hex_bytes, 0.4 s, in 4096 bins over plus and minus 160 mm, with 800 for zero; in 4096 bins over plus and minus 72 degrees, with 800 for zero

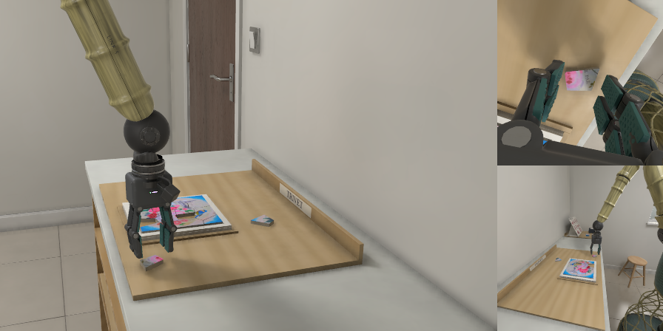R -188 481 1031, 0 100 0, -89 0 -46, 51. Camera 1342, 0 29 96, 100 -2 0

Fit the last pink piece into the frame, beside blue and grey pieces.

8018038898008007F98C4
